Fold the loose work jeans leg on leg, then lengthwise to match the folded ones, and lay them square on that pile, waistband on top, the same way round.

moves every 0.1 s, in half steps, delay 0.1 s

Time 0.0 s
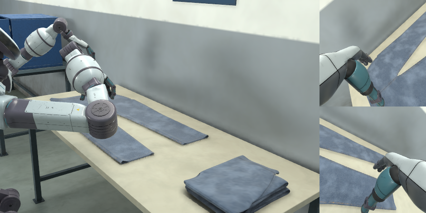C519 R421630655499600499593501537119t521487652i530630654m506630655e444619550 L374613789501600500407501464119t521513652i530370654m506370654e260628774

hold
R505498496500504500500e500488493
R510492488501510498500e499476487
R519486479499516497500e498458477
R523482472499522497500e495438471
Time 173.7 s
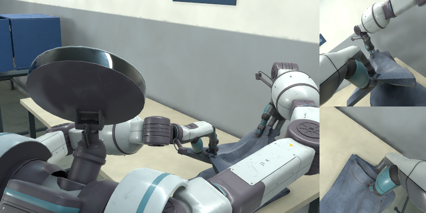C519 R601635558450579464564561546004t529540654i531568655m504560655e593598454 L543633515545583533433556451003t514458653i528437654m506433656e408639546

hold
hold
hold
R498498499 L498498499
hold
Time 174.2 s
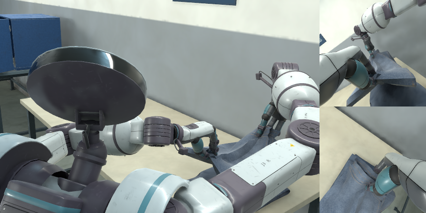C519 R601635558450579464564561546004t529540654i531568655m504560655e594598454 L543633515545583533433556451003t514458653i528437654m506433656e408639545

hold
hold
L498498499
hold
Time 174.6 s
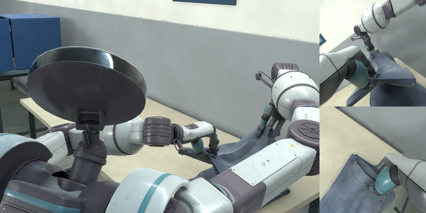C519 R600635558450579464564561546004t529540654i531568655m504560655e594598454 L543633515545583533433556451003t514458653i528437654m506433656e408639545

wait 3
R502502501 L499504497
R503510502 L501510498
R502518504 L500518500501500498500
R501522506501498498500 L502522501
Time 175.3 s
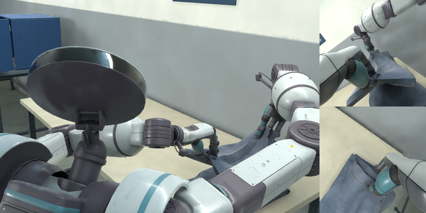C519 R601637558450579464564561546004t529540654i531568655m504560655e594598454 L543635515545583533433556451003t514458653i528437654m506433656e408640545

R501522506 L500526500501498498500
R502522504 L501524498
R503524502503500499500 L501524498501498498500e498512496
R502524504 L502526501
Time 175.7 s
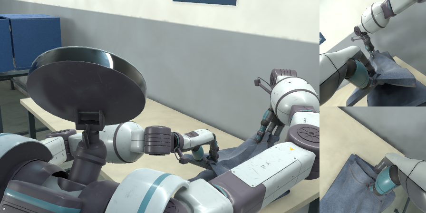C519 R601642559451579464564561547004t529540654i531568655m504560655e594601454 L544640515546582534434557451003t514458653i528437654m506433656e408645544

R504524505501498498500 L502526501
R503524507501498498500 L502524501501498498500
R502524504 L502524501
R503522502 L502526501
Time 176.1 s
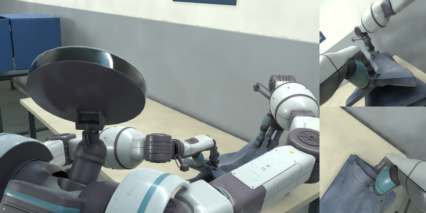C519 R601648561453580464564559548004t529540654i531568655m504560654e595604454 L545646516547581535435558451003t514458653i528437654m506433656e407648543

R503518502501498498500 L501522498
R502514504 L500514500503498499500e498506499
L500506500
L500502500500500500500
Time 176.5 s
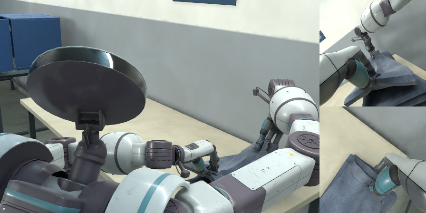C519 R602652561454581464564559549004t529540654i531568655m504560654e595606454 L545650516547581536436559451003t514458653i528437654m506433656e406652542

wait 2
R500498500
R500500500
R500504500 L498504499
R502508501 L498510499
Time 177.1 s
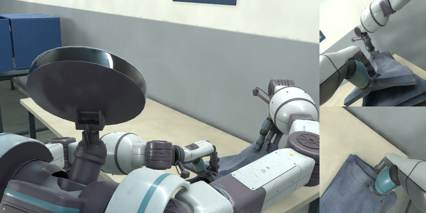C519 R602652561454581464565559549004t529540654i531568655m504560654e595606454 L545650516547581536436559451003t514458653i528437654m506433656e406651542

R502514501503500499500 L498516499501500498500
R502518501 L498520499
R502520501501500498500e504504491 L498522496501500498500
R501518503501500498500e503502495 L498522496e493512496
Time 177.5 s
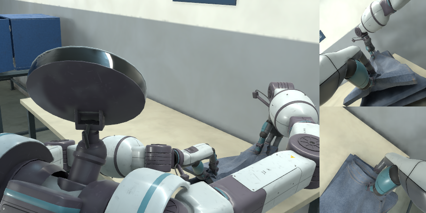C519 R602655561454581465565558549004t529540654i531568655m504560654e595608453 L545653516547581536436559451003t514458653i528437654m506433656e405654541

R500520500502500497500e504506493 L497524498e493510496
R500520500 L498522499501500498500e492512494
R502522501 L497526498e490518493
R502522501503500499500 L498524499501500498500e493518493
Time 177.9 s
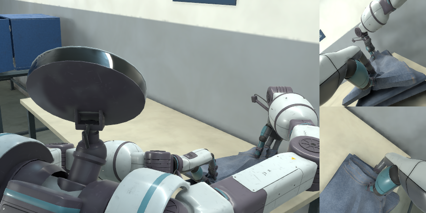C519 R603660561455583466566556550004t529540654i531568655m504560654e596609452 L544658515548580536436560452003t514458653i528437654m506433656e403657540

R501522503 L498522499e493516493
R502522501501500498500 L499522497501500498500e494514494
R502518501501500498500 L498520499
R500516500 L498520499
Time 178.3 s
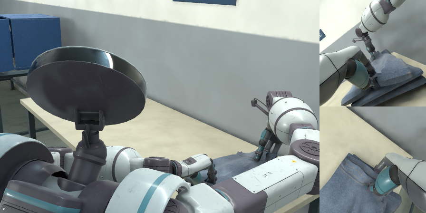C519 R603664562456583467566555550004t529540654i531568655m504560654e597611452 L544662515549579537437561452003t514458653i528436654m506433656e402660539

R502512501
hold
hold
hold
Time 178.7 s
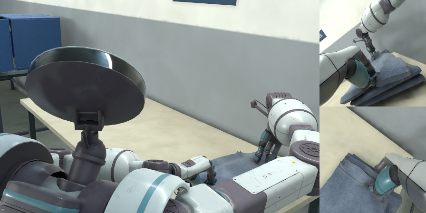C519 R603665562456584467566555551004t529539654i531568655m504559654e597612452 L544663515549578538438562453003t514458653i528436654m505432656e401661538

R500504500 L502504504
R500498500 L502496504
R500492500 L503486502
R500486500499498502500 L504478501499498502500
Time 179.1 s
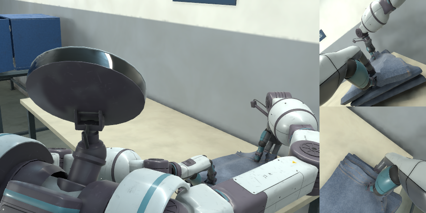C519 R603664562456584467566555551004t529540654i531568655m504560654e597612451 L544662515549579537437562452003t514458653i528436654m505433656e402661539

R500478500 L504470501e516478508
R500476500499498502500 L506468499499498502500e518474509
R500478500499498502500 L506470499
R500484500 L507478497499498502500
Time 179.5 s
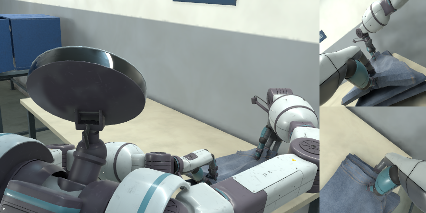C519 R603660562456583466565556551004t529540654i531568655m504560654e596610452 L545657515548579537437561451003t514458653i528437654m505433656e405657540

R502492501499498502500 L508488496
L510496492500498500500
R504500501499498502500 L514498490500498500500
R506498502500496500500 L516498487500496500500
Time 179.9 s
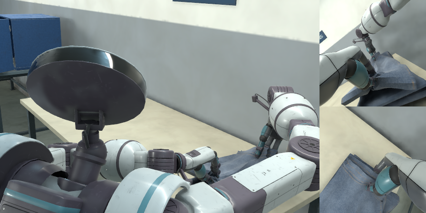C519 R603659562455582465564557551004t529540654i531568655m504560654e596609453 L547655514547580538438560450003t514458653i528437654m505433656e408656540

R506498502 L517498485
R506498502500498500500 L515500484500498500500e530500498
R507500500500498500500 L510500488500498500500e522498500
L506500492e513500499
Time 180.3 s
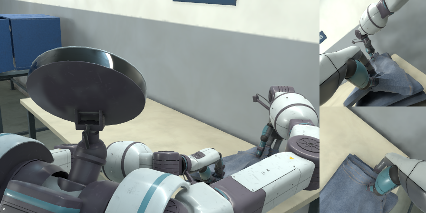C519 R604659562456582464563557553004t529540654i531568655m504560654e595609454 L550654511546580539439560449003t514458653i528437654m505433656e414657540

R504500501501498498500 L502504497500498500500e504502498
R502502501 L498508499
R502506501501500498500 L498512499501500498500
R502510501501500498500 L497516501
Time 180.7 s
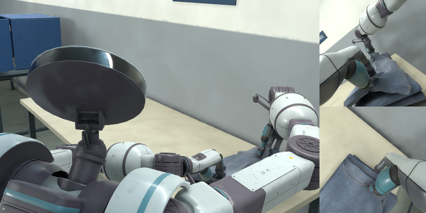C519 R604659562457583463563556554004t529540654i531568655m504560654e595609454 L550655511546580539439560448003t514458653i528437654m505433656e416657539

R502512501501500498500 L496520502
R499514502 L495522504
R499512502501500498500 L494522506
R501512503 L494520506e486508500
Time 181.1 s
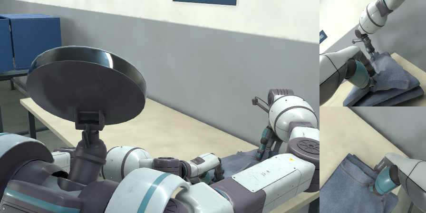C519 R605662562458583464563556554004t529540654i531568655m504560654e595610453 L550659512546579540439561449003t514458653i528436654m505433656e413660538

R501510503503500499500 L495516504501500498500e486504500
R499508502 L495514504
hold
hold
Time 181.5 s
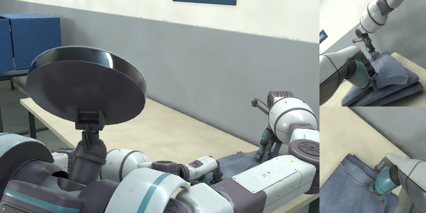C519 R605664562458584465564555554004t529540654i531568655m504560654e596611453 L549662512547578540440562449003t514458653i528436654m505433656e411661538

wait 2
R502502501
hold
Rt496534487i498480491m502494496 Lt510468488i501516492m501513493
R501500503t494514495i498497497m501509500 L498500503t508488496i502499498m500498497
R501496503t492492499i498518501m500523501 L498498503t507510500i501481501m500484499
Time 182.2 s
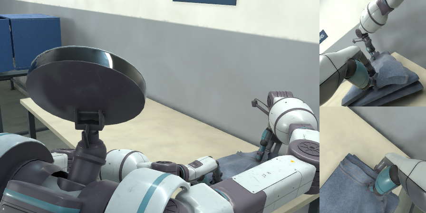C519 R605664562458584465564555554004t529540654i532568655m505560654e596611453 L549662512547578540440562449003t515458653i529436654m505433656e411661538

R502494504t492483499i498521499m501527500 L497494501t506519501i500477501m501479499
R503492502t495482499i499521499m501522499 L498492499t504522501i499476500m501479499
R503492502i500512499 L498492496t503519500i500487499m500489499
R503492502t500497500i500504500m500504500 L496494495t503513499i500496499
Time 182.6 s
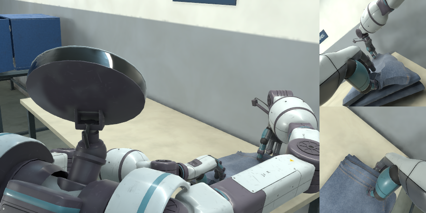C519 R605663563458584465564555554042t521526653i530589655m506588654e595611453 L548661513547579540440562449039t520471653i530412655m506411655e410660538

R505494503t500501500i500499500 L496492495t502509499i500501500m500501500
R507492504 L496492495t500502500
R508492506501500498500 L494492494499500502500t499495501
R513492509502500497500 L489494491498500503500t499493501
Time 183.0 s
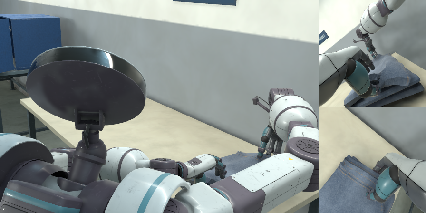C519 R606661564458584465564555554048t521524653i530592655m506592654e595610454 L547659512547579540440562449055t523484652i530408654m506408654e411660538

R518494512502500497500 L484494487497500505500e501490506
R522494517502500497500e486488517 L481494485495500504500t499497500e499490504
R523492520502500497500 L478494483495500504500e498492503
R521488519503500495500 L478492483497500505500e501492503
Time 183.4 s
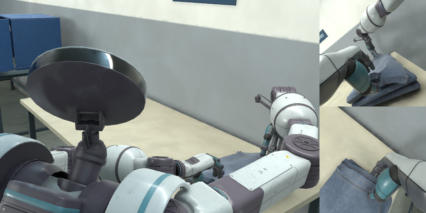C519 R610660566460585466565553555048t521524653i530592655m506592654e593609457 L544658509545581538438559448048t522477653i530408654m506408654e411659539

R519488515504500493500 L480490482496500507500e505488503
R516484513506500492500 L484484485492500509500
R515476510508500491500 L487480487490500512500
R511470509509500489500 L486474488488500514500
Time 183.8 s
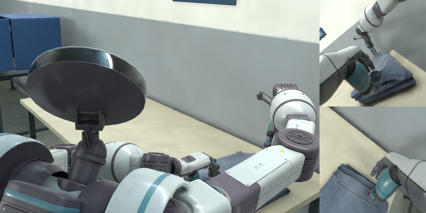C519 R614657570463587468567549557048t521524653i530592655m506592654e590606460 L540656505542584535436554446048t521476653i530408654m506408654e411657540

R510462507510500488500 L489466488488500514500
R506456506510500488500 L491462489488500514500
R505452503510500488500 L492460490488500514500e528464509
R503462502507500493500 L493466493492498512500e523466508
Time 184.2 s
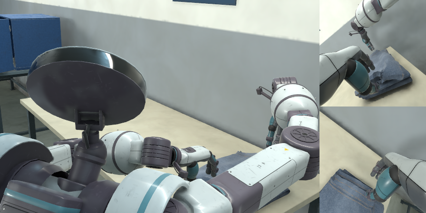C519 R616650572471592475570539560048t521524653i530592655m506592654e592603457 L537650503533590528431543442048t521476653i530408654m506408654e415651541

R502480501 L497482498496498507500e514480504
L500496500
R499502502500500500500
hold
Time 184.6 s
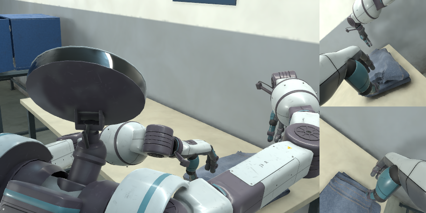C519 R617645572474594478571535561048t521524653i530592655m506592654e593601455 L536646501528593524429537440048t521476653i530408654m506408654e418647542

hold
R492498490501498498500t500503500i500497500m500497500 L499500504
R485496478502496497500t500504500i500495500m500495500 L499500509500502500500
R479496467505494496500t500504500 L498500513499502502500
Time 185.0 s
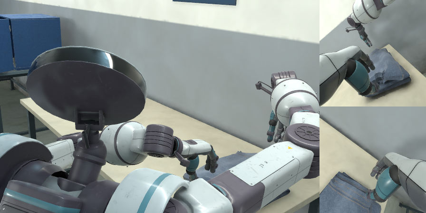C519 R616645572474594478571534561047t521524653i530591654m506591654e594601454 L536646502528593524429537440048t521476653i530408654m506408654e418647542

R473494458505492496500t500501500i500499500m500499500e539498442 L497500515498502503500
R465494451506492494500t501511498i500493498m500497499e541498431 L497500519498502503500
R460492445508490496500t500501500i500499500m500499500e541500427 L495500523498502503500
R455494441508488496500t500504500i500497500m500498500 L495500526498504503500
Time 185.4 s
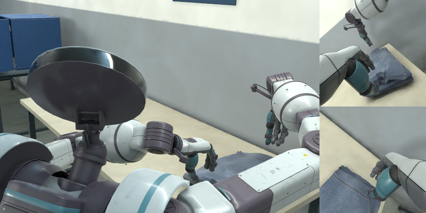C519 R611644564479596480569528566037t522530653i530586654m506587654e602601442 L535646505527594523428535441048t521476653i530408654m506408654e415647543

R454494439508488496500t501510498i500493499m500496499 L496500524496504502500
R454496439506488494500t500498501i500502501m500501501 L498500525496502502500
R453498440506488494500m500502501e526502431 L497500522498502503500
R450500441506488494500i500506501 L499500523498504503500e482492502
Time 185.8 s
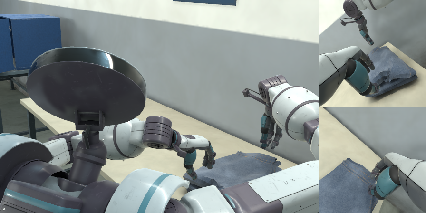C519 R602642551486598485565520573025t522537652i529581654m506584654e609603427 L534646510525595520426532441048t521476653i530408654m506408654e411646543

R451500439508488496500 L498500525498504503500e479490503
R452496442508488496500 L498498525498502503500
R452500442506488494500t500499500 L497502522498502503500
R451500444506488494500 L501500524496504502500
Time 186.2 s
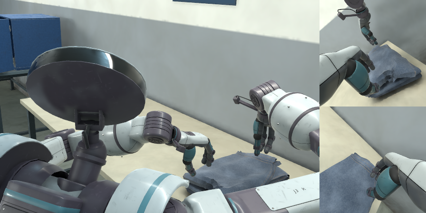C519 R592642539492599490559513580036t521530653i530587655m506587655e614603413 L534646515523596518424529443048t521476653i530408654m506408654e407645544

R451502444508488496500 L501502524496504502500
R449504443509488497500 L499500523498504503500
R449504443509488497500e508506448 L500500522497504505500
R449508443508488496500e507502449 L502502523497504505500
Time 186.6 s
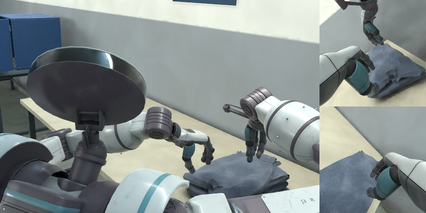C519 R581642528497600496552505585037t521529653i530587655m506587655e616605402 L534646520522596515421526444048t521476653i530408654m506408654e405645544

R450508445508488496500e507506449 L503504521497504505500
R450512445509488497500e505508448 L503506524496504507500
R450512445509488497500 L505506522496506507500
R450514445509488497500 L505508522496506507500
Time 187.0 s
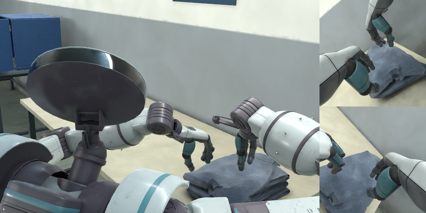C519 R571644516501600503545496589037t521529653i530587655m506587655e617606391 L534647524518598512419522446048t521476653i530408654m506408654e403643545

R450516448508488496500 L504508519497506505500
R456514454507490497500 L502508518497504505500
R463512461506492499500 L502508516497504505500
R472510470504492498500 L503506514
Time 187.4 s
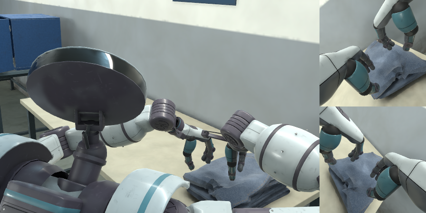C519 R561647506504599510537489592037t521529653i530587655m506587655e618609382 L535649528514599509416516449048t521476653i530408654m506408654e403643545

R478508478503494499500 L503504509499502502500
R488506490
R495502497
R498500499500500500500
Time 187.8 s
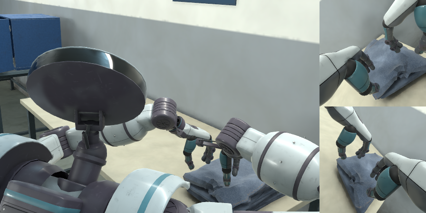C519 R556648501505599513534486593037t521529653i530587655m506587655e618610379 L535650530512599507414514450048t521476653i530408654m506408654e403643545

R500500500
hold
hold
hold
R502506501 L502506504
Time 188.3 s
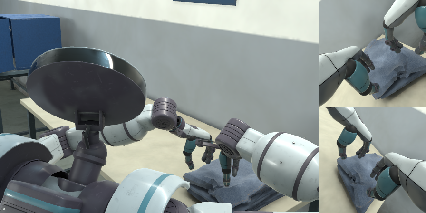C519 R556648501505599513534486593037t521529653i530587655m506587655e618610379 L535650530512599507415514450048t521476653i530408654m506408654e403643545

R503510502500498500500 L504510505
R504516501 L506516506
R506518502497498501500 L506518506e498502499
R506522502497496501500 L506522506
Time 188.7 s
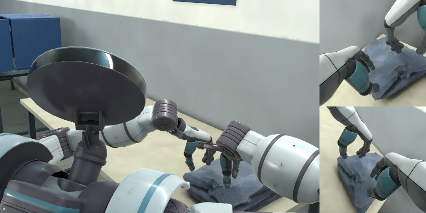C519 R557651501505599513533486594037t521529653i530587655m506587655e618611378 L536652531512599507415514450048t521476653i530408654m506408654e403644544

R506522502e499500490 L506522509500500500500
R504524501500498500500 L506522506
R504522501500498500500 L502518504
R503524499 L499522502
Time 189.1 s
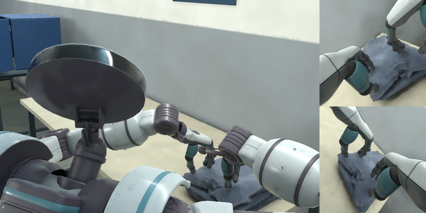C519 R558656501504599512531487594037t521529653i530587655m506587655e618611377 L537656532512599507414514450048t521476653i530408654m506408654e402644544

R503522499 L501518503
R502520497 L501516503
R502518497 L500514500
R504514498 L500510500
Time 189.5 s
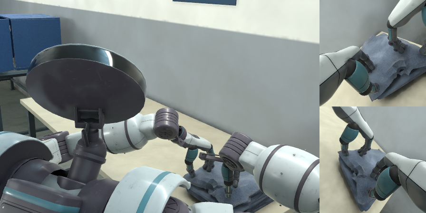C519 R558660501504599512530488594037t521529653i530587655m506587655e618613376 L537660533512599507415514450048t521476653i530408654m506408654e402647543

R504512498 L500506500
R504508498
R503506495 L500504500
R504504493
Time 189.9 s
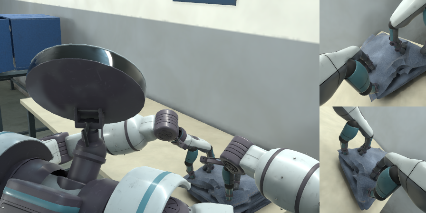C519 R559662500504599512530487595037t521529653i530587655m506587655e617614375 L537661533512599507415514450047t521476653i530408654m506408654e401648543

R507504493
R507502493
R507502493
R507500493 L501502498
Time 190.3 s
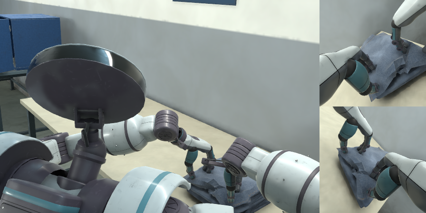C519 R560663499504599512530487595037t521529653i530587655m506587655e617614372 L537661533512599507415514450047t521476653i530408654m506408654e401648543

R507500493
R507500493
R507500493m500500499
R506500494
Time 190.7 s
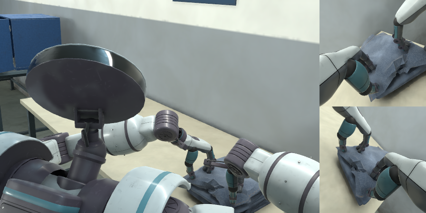C519 R562663497504599512530487595037t521529653i530587655m506587655e617614369 L537661533512599507415514450047t521476653i530408654m506408654e402648543

R506502494
R505502496m500500501 Li500499500
R505500496 Li501499500
Li501499501
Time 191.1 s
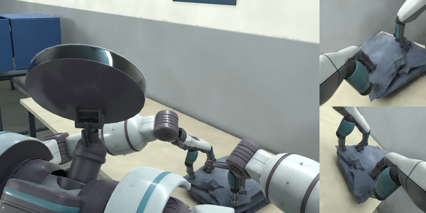C519 R563663496504599512530487595037t521529653i530587655m506587654e617614367 L537661533512599507415514450047t521476653i530408654m506408654e402648543

hold
hold
L503500499
Li499500500
hold
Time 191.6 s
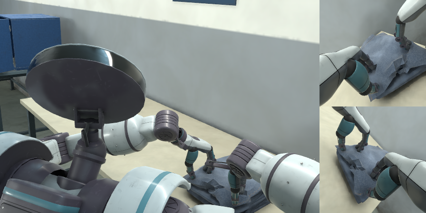C519 R563663496504599512530487594037t521529653i530587655m506587655e617614367 L538661533512599507415514450047t521476653i530408655m506408654e402648543

L500502500
hold
Rt500497500i500503500m500503500 Lt501500500i500500499
R500496500t500493500i500506500m500506500
R499492502t500490500i500509500m500509500
R499488502503502499500t500489500i500510500m500510500 Lt501500501
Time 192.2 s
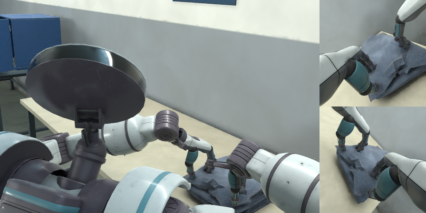C519 R563662496504599512530487594046t521525653i530591655m506591655e617614367 L538661532512599507414514450047t521476653i530408654m506408654e402648543

R499488504t500489500i500511500m500511500
R499486504503502499500t500489500i500511500m500511500
R498484506503502499500t500489500i500511500m500511500 Li501500500
R497484508504502498500t500489500i500511500m500511500
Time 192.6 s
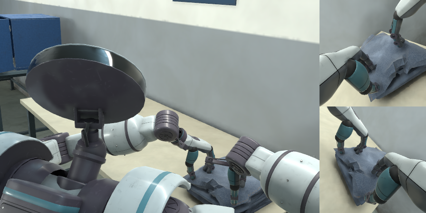C519 R563660497505599514532485594074t521511653i530605655m506605655e617614368 L538661533512599507415514450047t521476654i530408654m506408654e402648543

R498482511504502498500t500489500i500511500m500511500 Lt500500499
R497482512504504498500t500489500i500510500m500511500
R497484515506506499500t500489500i500509500m500511500
R494484520507506497500t500489499i500506500m500511499 Li500500501
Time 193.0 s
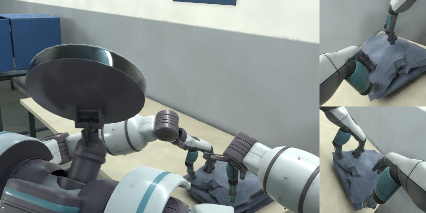C519 R562656499506598517534482593103t521497654i530620655m506620655e617613370 L538661533512599507415514450047t521476653i530408654m506408654e402648543

R493484524507506497500t501492498i500506499m500509499
R493484529507506497500i500506499
R492486533509508497500 Li499500500
R492488533509508497500
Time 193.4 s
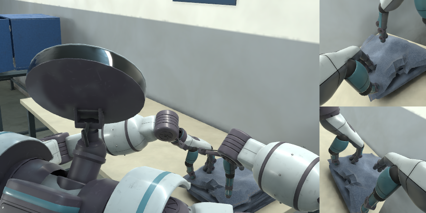C519 R561652505509597521537477590119t522487652i530629654m506630654e618613376 L538661532512599507415514450047t521476653i530408655m506408654e402648543

R492490531508506496500
R493490524508506496500e499492535
R495494518507506497500e500496526
R498498511506506499500
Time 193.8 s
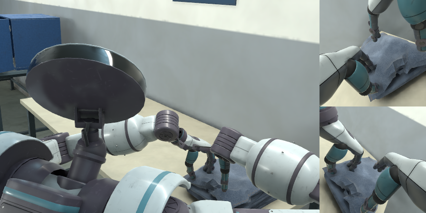C519 R560650511513596526541471586119t522487652i530630654m506630654e618613385 L538661533512599507414514450047t521476653i529408655m506408654e402648543

R499510504
R501516503
R499524502501500498500 Li501499499
R499524502
